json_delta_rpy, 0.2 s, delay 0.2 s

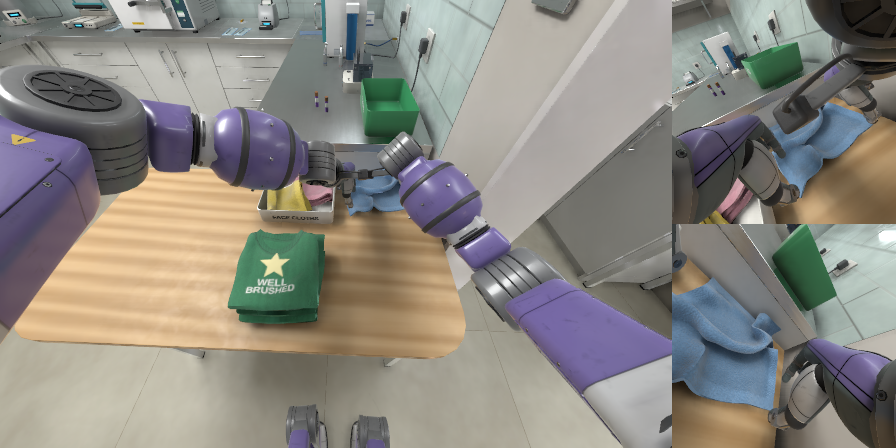R 627 -221 868, -7 -39 -92, 95 -30 5, 28, tips 15 17 125, 15 76 126, 7 44 74, -10 40 66. L 608 -45 871, 0 -24 -97, -98 17 -4, 27, tips 15 -18 124, 15 -76 125, 7 -44 74, -10 -40 66. Base. Head 0 52. Camera 160 0 1311, 62 0 -78, 0 -100 0

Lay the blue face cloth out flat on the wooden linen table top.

{"right": {"position": {"x": 2.0, "y": -5.0, "z": -6.0}, "rotation": {"roll": 0.0, "pitch": 0.0, "yaw": 0.5}}, "left": {"position": {"x": 1.0, "y": -3.0, "z": -7.0}, "grip": 0.29}}
